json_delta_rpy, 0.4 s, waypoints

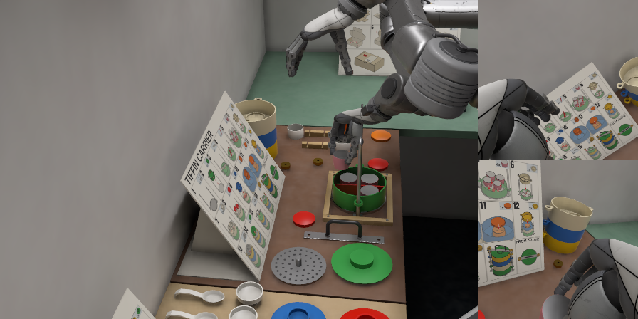R 607 13 142, 25 20 -95, 68 -73 3, 25, tips 14 21 134, 16 76 136, 7 48 72, -11 45 63. L 649 63 396, 0 0 -100, -100 0 0, 104, tips 9 10 133, 25 -112 135, 6 -113 135, -11 -113 131. Base. Camera 539 1319 950, 21 -82 -53, -98 -20 -7

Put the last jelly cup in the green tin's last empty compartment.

{"right": {"position": {"x": -17.8, "y": 17.9, "z": -40.6}, "rotation": {"roll": 0.1, "pitch": 0.1, "yaw": 0.1}, "grip": 0.09, "thumb": {"thumb_x": -1.0, "thumb_y": 6.2, "thumb_z": -1.0}, "index": {"index_x": 0.5, "index_y": -6.1, "index_z": -1.0}, "middle": {"middle_x": 0.0, "middle_y": 0.2, "middle_z": 0.1}, "ring": {"ring_x": 0.0, "ring_y": 0.0, "ring_z": -0.1}}, "left": {"position": {"x": 0.7, "y": 0.4, "z": 0.5}, "rotation": {"roll": 0.1, "pitch": 0.0, "yaw": 0.0}}}
